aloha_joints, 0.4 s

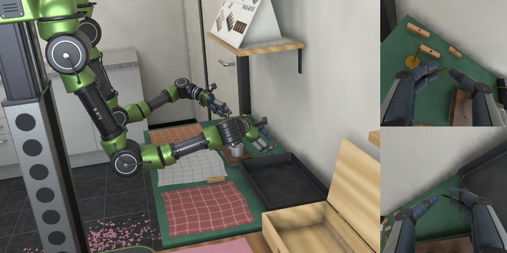R joints 2 11 92 66 -53 78, 707 -129 76, 73 20 -65, -18 -86 -48, 21, tips 0 -19 145, 12 18 147, -12 18 147. L joints 19 4 101 72 -69 73, 642 246 76, 73 -20 -65, 19 -86 47, 20, tips 0 19 145, 12 -18 147, -12 -18 146. Torso joints 568. Base. Camera 260 -1405 695, 12 92 -37, 98 -16 -10
[0.328, 0.067, 1.760, 1.251, -1.204, 1.277, 0.16, 0.000, 0.019, 0.145, 0.012, -0.018, 0.147, -0.012, -0.018, 0.146, 0.031, 0.186, 1.609, 1.145, -0.928, 1.363, 0.16, 0.000, -0.019, 0.145, 0.012, 0.018, 0.147, -0.012, 0.018, 0.147, 0.568, 0.000, 0.000, 0.000]

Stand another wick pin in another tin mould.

[0.325, 0.065, 1.759, 1.251, -1.201, 1.275, 0.16, 0.000, 0.019, 0.145, 0.012, -0.018, 0.147, -0.012, -0.018, 0.146, 0.034, 0.182, 1.613, 1.147, -0.929, 1.359, 0.17, 0.000, -0.020, 0.146, 0.012, 0.018, 0.147, -0.012, 0.019, 0.147, 0.568, 0.000, 0.000, 0.000]
